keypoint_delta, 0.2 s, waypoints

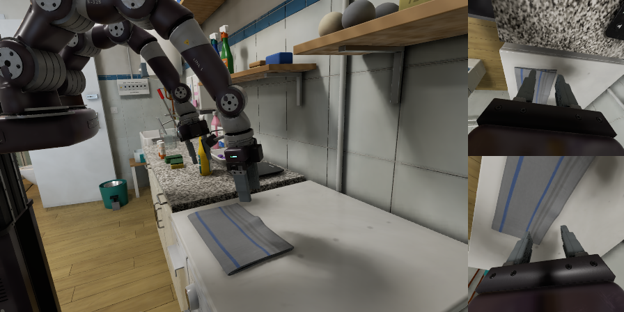R 25 232 582, 13 99 6, 40 -11 91, 58. L -122 200 817, 23 96 -15, 90 -15 41, 40. Camera 357, -2 24 97, 100 6 0

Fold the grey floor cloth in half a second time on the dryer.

R485500533503495485483506493 L475492523500499500500500501
